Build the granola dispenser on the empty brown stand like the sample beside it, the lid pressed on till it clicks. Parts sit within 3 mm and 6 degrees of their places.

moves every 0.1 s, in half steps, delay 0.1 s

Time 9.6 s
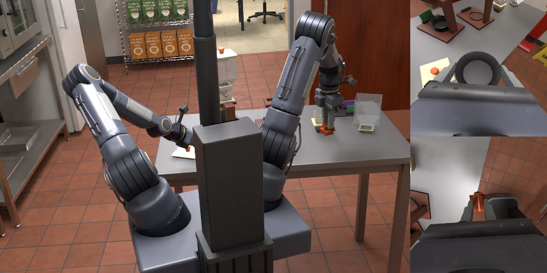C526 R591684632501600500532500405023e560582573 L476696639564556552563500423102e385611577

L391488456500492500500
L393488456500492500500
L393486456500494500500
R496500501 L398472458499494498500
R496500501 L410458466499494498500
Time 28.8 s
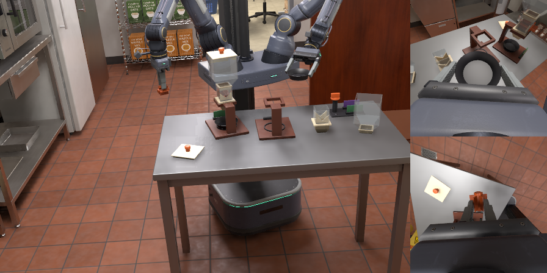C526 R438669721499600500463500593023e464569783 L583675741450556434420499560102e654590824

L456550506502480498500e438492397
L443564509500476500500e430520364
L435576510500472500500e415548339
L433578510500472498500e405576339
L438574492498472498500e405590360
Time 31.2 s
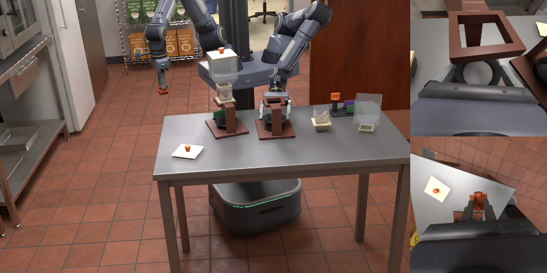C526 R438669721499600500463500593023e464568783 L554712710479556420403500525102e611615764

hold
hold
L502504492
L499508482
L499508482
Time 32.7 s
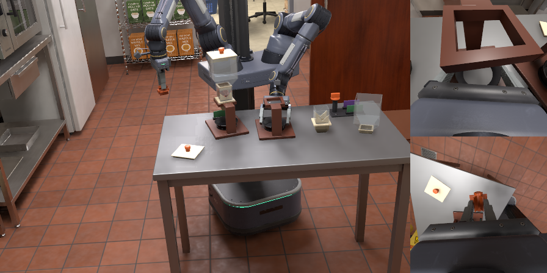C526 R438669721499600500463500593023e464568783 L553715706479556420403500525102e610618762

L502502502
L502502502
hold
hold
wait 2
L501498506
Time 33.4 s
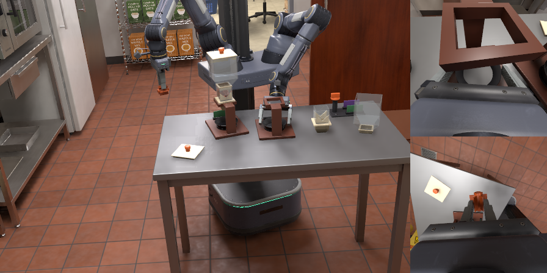C526 R438669721499600500463500593023e464568783 L553715706479556420403500525110e610618762

L506490522
L511482539
L516476554
L516476564500500500470e522480514
L519474569502500500500e523476517
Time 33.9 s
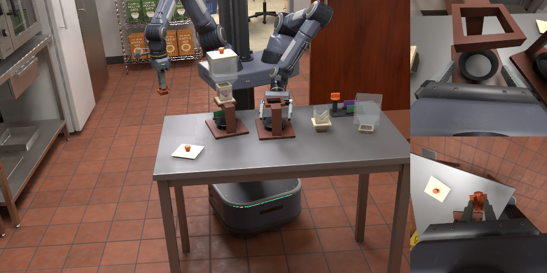C526 R438669721499600500463500593023e464569783 L556711716479556420403500526110e613614765

L524472568506498499500e521466520
L539462552515496499500
L559452534523494496500
L574440516529494495500
L578436507529494495500
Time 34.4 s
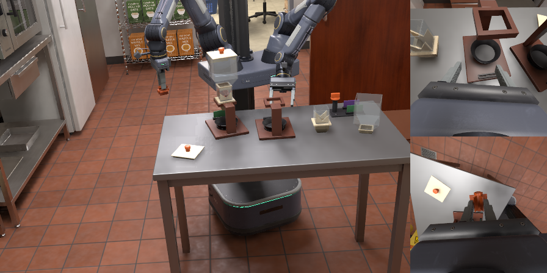C526 R438669721499600500463500593023e464568783 L566702727482566427403499522080e618601773

L582432499529492495500
L578434495529492495500
L556452482523494498500
L539470469516496499500
L532484461515496499500
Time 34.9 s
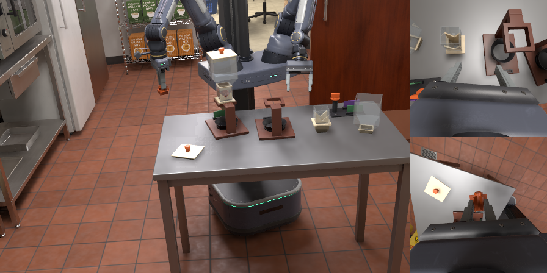C526 R438669721499600500463500593023e464568783 L585687724488583445401497516080e606573796

L530482459513496498500
L536484448517494495500
L550488428523492494500
L555500413528492493500
L557518413528492493500
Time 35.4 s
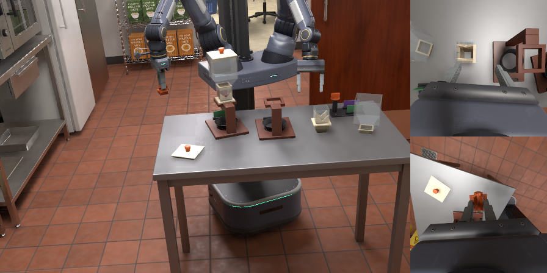C526 R438669721499600500463500593023e464568783 L595684707494592461401498510080e576580786

L542534439523492494500
L523540468517494495500
L510532490509496496500
hold
L502500502500500500500
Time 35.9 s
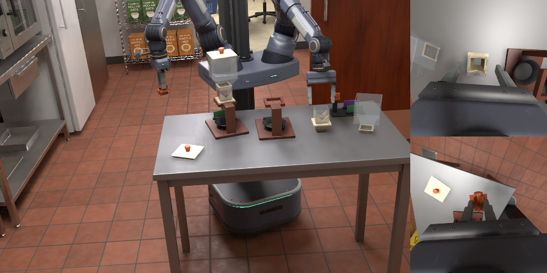C526 R438669721499600500463500593023e464568783 L601692698499597474400501505080e574594774

hold
hold
L502514500
L504528499500500502500
L504540499
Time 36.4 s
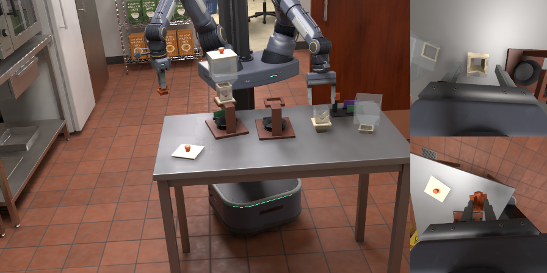C526 R438669721499600500463500593023e464568783 L601695697499597475400500506080e575596772

L502544500
L500548502
L500548502
L502542502
L502534502498500500473
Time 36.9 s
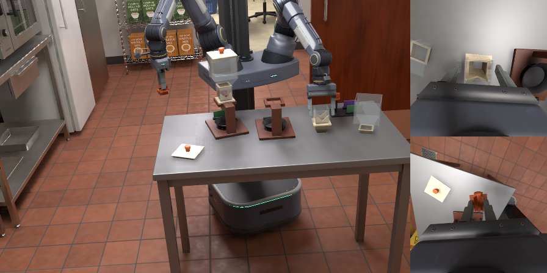C526 R438669721499600500463500593023e464568783 L601706697498597475400500506080e576601769

L502520502
L501508504
L502500502
hold
hold
L502500502500500500495
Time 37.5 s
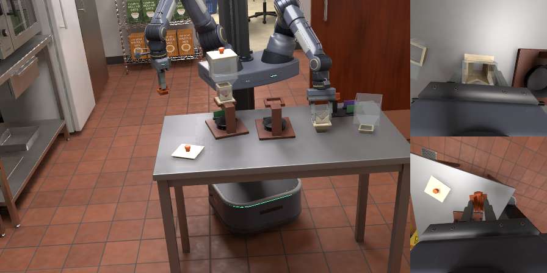C526 R438669721499600500463500593023e464568783 L601710697498597474400500506057e577603767

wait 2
L502480502e491496504
L500458502
L495430503
L489412504500498500500
L474404507
L459406511500498500500
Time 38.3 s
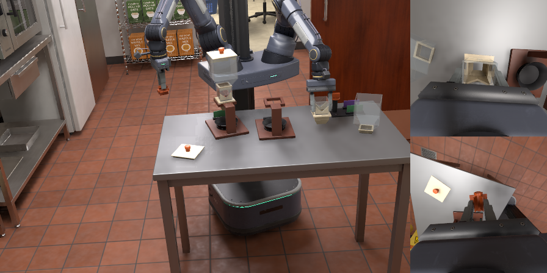C526 R438669721499600500463500593023e464569783 L600695697499597474400500505057e573594774

L442416513e453464544
L428426515e447472543
L417434517500498500500e447478545
L415442518e449482543
L413446520500498500500e451486542
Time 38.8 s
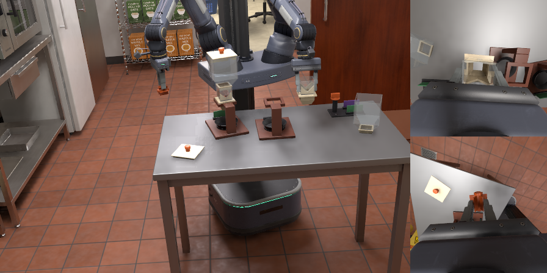C526 R438669721499600500463500593023e464569783 L584676700499597474400500504057e563587784

L409446519e453488542
L411446519e458494541
L417452519500498500500e461498535
L432488515e465506522
L451528511e471516505
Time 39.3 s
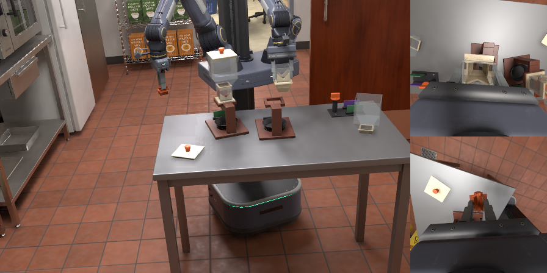C526 R438669721499600500463500593023e464569783 L560663705500597474400500502057e551584795

L478548506500500502500e481520494
L493540503e491514492
L500522502
hold
hold
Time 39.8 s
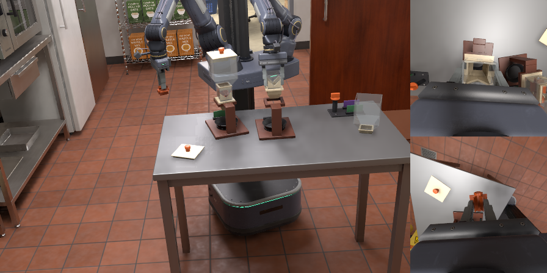C526 R438669721499600500463500593023e464569783 L554671706499597474400500502057e546588795

hold
L504508503
L503518505
L503528505
L502532502
L502534502
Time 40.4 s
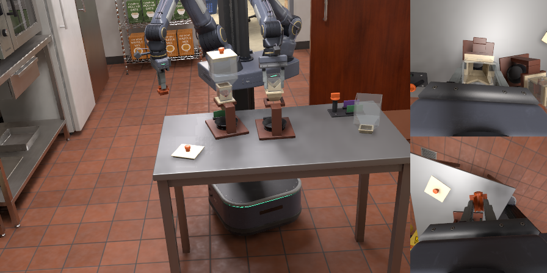C526 R438669721499600500463500593023e464569783 L554675706499596474400500502057e546588794

L502534502
L501534504
L501532504
L502518502
hold
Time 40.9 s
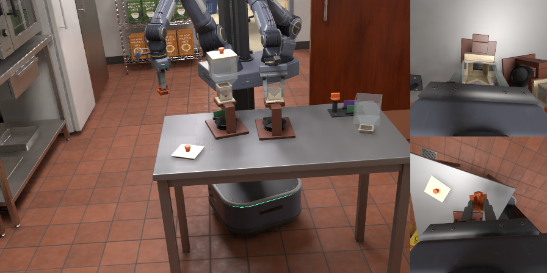C526 R438669721499600500463500593023e464569783 L554685706499596474400500502057e546592791

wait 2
L502500502500500500519
R503496505 L502502502
R515484515500496500500
R531468530500490500500
R548446546500484500500 L502500502500500500500
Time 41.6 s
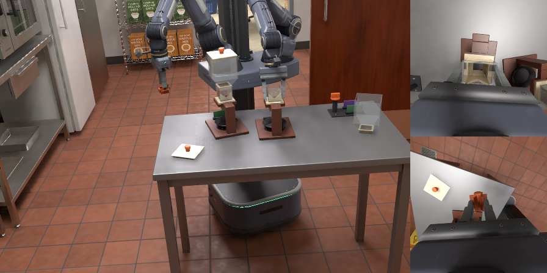C526 R441666724499600500460500592023e465567787 L554686706500597474400500502075e546592790

R560434558500480500500 L501498504
R567430566500478500500
R569430566500478498500 L502494502
R569428566500478498500 L502476502
R570428562502478498500 L502456502
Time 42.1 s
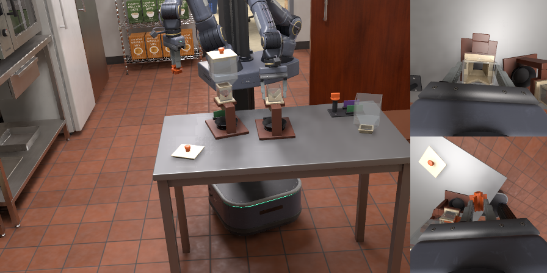C526 R458648740499600499443500582023e470563813 L554684706500597474400500502076e546592791

R577432556502478500500 L500438502e501482518
R587438547502478500500 L502428502502500500484e502482519
R597446537500478498500 L503420505506500501500
R603452526500478498500 L514422511512500500500
R609458515500478498500 L544446525523500498500
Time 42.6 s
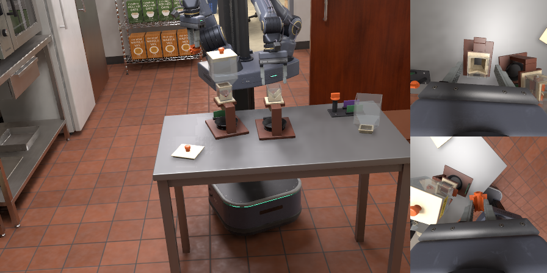C526 R481633750499600499428500569023e469565828 L555665707499598478400500502069e549586794

R611464507500478498500 L578478541531500500500
R614468500502478498500 L596506549533500500500e543496469
R617472496502476498500 L602526554535500501500
R614478489500478498500 L598534553535500499500
R615482485498478498500 L600534554535500499500
